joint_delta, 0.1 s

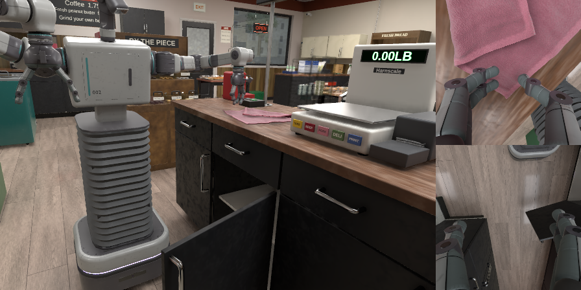R joints 144 57 -122 106 -68 90 132, 489 -251 1059, 0 0 -100, 0 100 0, 126, tips 0 -75 146, 12 74 147, -12 74 147. L joints 102 133 -83 116 -87 98 -81, 229 601 972, 0 0 -100, 43 -90 0, 28, tips 0 23 146, 12 -22 147, -12 -22 146. Torso joints 198. Camera 1464 -238 1185, -82 49 -30, 50 86 3

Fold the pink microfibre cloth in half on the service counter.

R498500499500499499500500 L498460500477497495602501t500500500i500499500m500499500 T501
